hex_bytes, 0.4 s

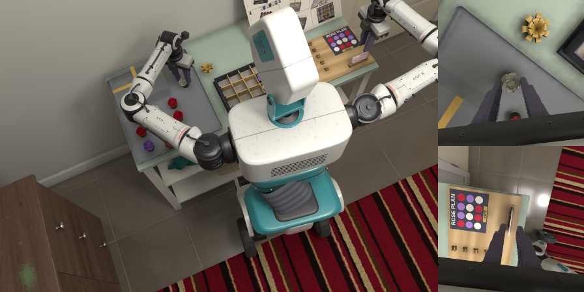R 432 1334 972, 0 100 0, 39 0 -92, 22. L -304 1410 916, 0 100 0, 93 0 -38, 40. Base. Camera 1461, -10 92 39, 99 11 0

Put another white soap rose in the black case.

800800800800800800D37813831692800800800B8B800800800
